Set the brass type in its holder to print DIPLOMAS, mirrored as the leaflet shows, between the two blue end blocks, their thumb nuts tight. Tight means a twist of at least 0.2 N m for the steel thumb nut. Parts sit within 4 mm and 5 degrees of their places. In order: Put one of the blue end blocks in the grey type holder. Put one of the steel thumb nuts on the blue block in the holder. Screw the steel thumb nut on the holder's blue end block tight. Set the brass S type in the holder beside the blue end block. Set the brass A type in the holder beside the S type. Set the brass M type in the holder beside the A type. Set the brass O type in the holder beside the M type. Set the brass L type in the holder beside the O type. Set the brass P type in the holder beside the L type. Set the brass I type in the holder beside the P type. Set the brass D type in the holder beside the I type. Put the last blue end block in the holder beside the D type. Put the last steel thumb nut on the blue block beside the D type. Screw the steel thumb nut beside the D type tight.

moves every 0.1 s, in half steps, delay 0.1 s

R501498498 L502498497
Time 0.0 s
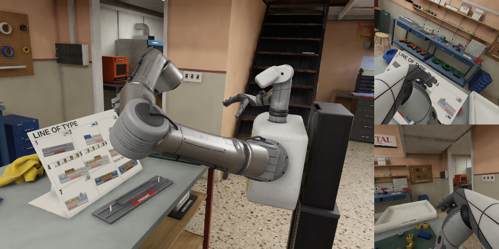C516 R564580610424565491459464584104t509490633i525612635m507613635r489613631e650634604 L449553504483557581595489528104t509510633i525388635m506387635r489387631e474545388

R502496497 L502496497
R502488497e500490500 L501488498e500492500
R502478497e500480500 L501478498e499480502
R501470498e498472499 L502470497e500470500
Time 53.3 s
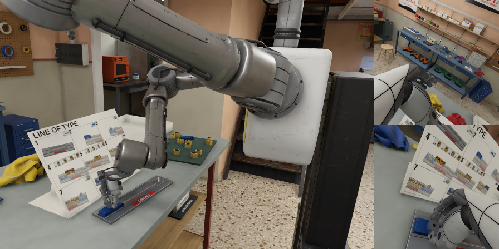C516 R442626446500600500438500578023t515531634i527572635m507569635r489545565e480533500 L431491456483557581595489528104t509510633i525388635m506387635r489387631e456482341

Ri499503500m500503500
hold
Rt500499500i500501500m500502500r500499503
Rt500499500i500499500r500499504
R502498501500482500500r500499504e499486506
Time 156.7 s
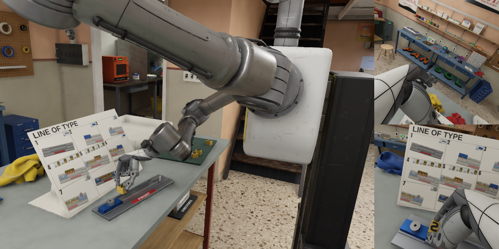C516 R448618460476591466419500559013t515530634i516571635m507549567r489547560e513572544 L431491456483557581595489528104t509510633i525388635m506387635r489387631e456482341

hold
R501502503
R500508504501502498500
R500518504
R501522503
R502524501
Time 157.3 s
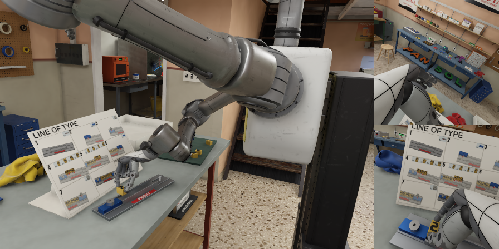C516 R447621461476591467420501559013t515530634i516571635m507549567r489547560e514573544 L431491456483557581595489528104t509510633i525388635m506387635r489387631e456482341

R503520499e500504496
R503516499
R501510498
R501506498
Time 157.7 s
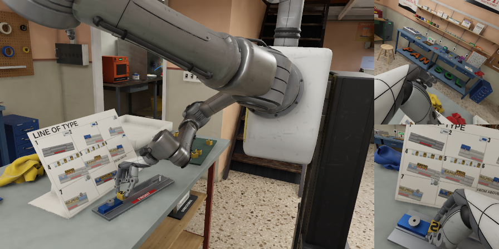C516 R447626461476591467420500559013t515530634i516571635m507549567r489547560e515574543 L431491457483557581595489528104t509510633i525388635m506387635r489387631e456482341

R501500498
Rt503519494i503481494
hold
hold
Rt502510498i502490498
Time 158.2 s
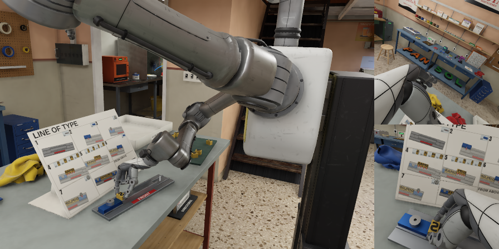C516 R447626460476591467420500559013t515530634i516571635m507549567r489547560e515575543 L431491457483557581595489528104t509510633i525388635m506387635r489387631e456482341

Rt500500501i500500501
Rt500499500i500501500
hold
R500502500t500499499i500500499
Ri500501500
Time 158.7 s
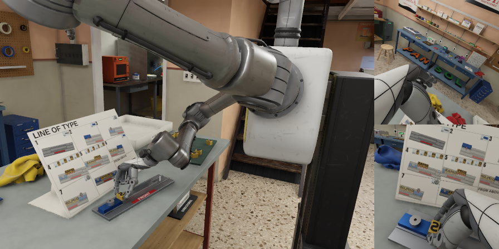C516 R447626460476591467420500559016t515528634i516573635m507549567r489547560e515575542 L431491457483557581595489528104t509510633i525388635m506387635r489387631e456482341

Rt499495500i500505500m500500501
Rt499493500i500506500m500499506r500498505
Rt499495500
Rt500498500m500500506r500499506
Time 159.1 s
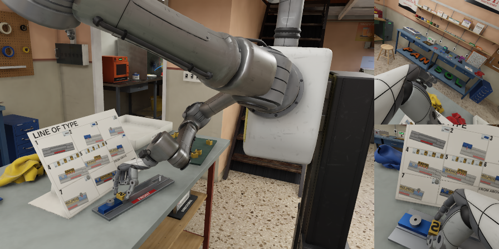C516 R446626460476591467420500559025t514522634i516578635m507548572r489545564e515575542 L431491456483557581595489528104t509510633i525388635m506387635r489387631e456482341

R503492502m500500506r500499506
R503486502m500500506r500499505
R504474505502500501500m500500502r500499504
R506462510503498502500m500500502r500499502
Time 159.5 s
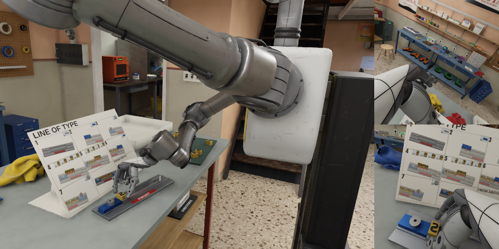C516 R447624461476591467419500559025t514522634i516579635m507547578r489544570e514574543 L431491456483557581595489528104t509510633i525388635m506387635r489387631e456482341

R513454526509494505500e496468528
R523454548516490509500e505458547
R533462575524484514500m500500501e525454565
R544474597530480515500e545452581
